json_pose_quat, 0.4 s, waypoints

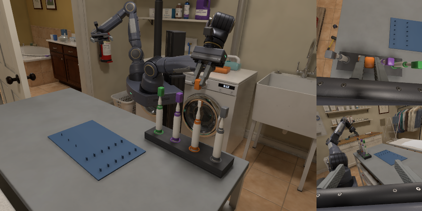R 315 -117 334, -5 100 -7, 100 5 -8, 110. L 115 770 293, 49 27 -83, 49 -87 1, 19. Base. Camera 508 1372 502, -35 -85 -40, -93 36 3
{"right": {"position": [0.315, -0.117, 0.334], "rotation": [0.514, -0.525, -0.509, -0.448], "gripper": 0.110}, "left": {"position": [0.115, 0.770, 0.293], "rotation": [0.069, -0.926, -0.244, -0.281], "gripper": 0.019}, "base": [0.000, 0.000, 0.000]}

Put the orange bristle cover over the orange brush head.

{"right": {"position": [0.316, -0.117, 0.334]}, "left": {"position": [0.093, 0.787, 0.277], "rotation": [0.071, -0.927, -0.238, -0.280], "gripper": 0.017}}
